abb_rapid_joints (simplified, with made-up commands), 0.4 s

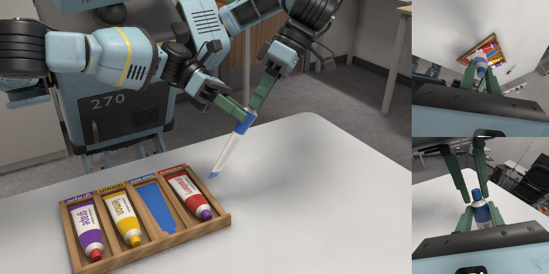R joints 144 1 -103 109 -142 71 -108, 514 149 180, 84 39 -37, 54 -69 49, 36. L joints -18 135 57 94 148 -67 76, 518 173 206, -1 -57 -82, 67 -61 42, 24. Torso joints 382. Base. Camera 1117 -204 553, -78 35 -51, 43 90 -5
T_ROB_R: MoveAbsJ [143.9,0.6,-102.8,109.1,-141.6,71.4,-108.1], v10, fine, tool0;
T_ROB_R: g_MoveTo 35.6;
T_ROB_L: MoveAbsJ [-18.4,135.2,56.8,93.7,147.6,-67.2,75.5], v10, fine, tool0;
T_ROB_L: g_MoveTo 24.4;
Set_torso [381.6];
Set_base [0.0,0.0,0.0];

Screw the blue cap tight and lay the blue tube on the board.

T_ROB_R: MoveAbsJ [143.7,0.5,-103.0,109.1,-141.8,71.5,-108.0], v10, fine, tool0;
T_ROB_R: g_MoveTo 29.8;
T_ROB_L: MoveAbsJ [-18.2,135.5,55.8,93.6,148.3,-66.8,107.8], v10, fine, tool0;
T_ROB_L: g_MoveTo 8.4;
Set_torso [383.5];
